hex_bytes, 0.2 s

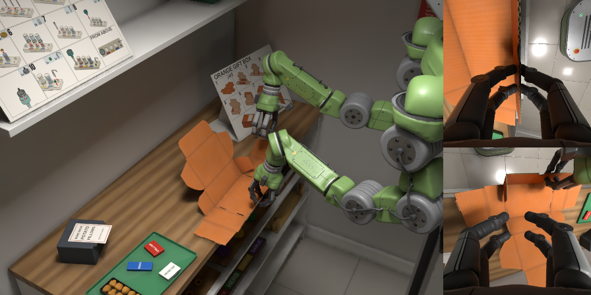R 144 908 1396, -15 95 -27, -47 -31 -82, 23, tips 19 -20 147, 18 20 147, -18 20 147, -18 -20 147. L 130 1046 1211, -19 97 12, 82 23 -52, 0, tips 19 7 147, 18 -7 146, -18 -5 146, -18 9 146. Base. Camera 1961, 0 57 82, 100 0 0

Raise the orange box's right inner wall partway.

800800800800800800D05800800800800800800800800800800800800800800800800800800FFD80084A80A8007A18158007A0817800863815800800800
